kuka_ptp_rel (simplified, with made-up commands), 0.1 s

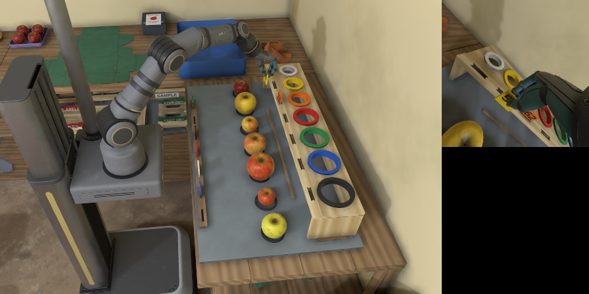R joints -23 39 20 69 -48 49 60, 576 299 184, 4 0 -100, 100 0 4, 0, tips 12 34 104, 18 46 105, 4 47 105. Torso joints 512. Base. Camera 279 -925 1028, 7 71 -70, 99 -10 0

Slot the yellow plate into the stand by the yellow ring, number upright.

PTP_REL {A1 -0.25, A2 1.84, A3 -0.09, A4 -2.70, A5 0.18, A6 0.48, A7 -1.00}
GRIP(0.0)
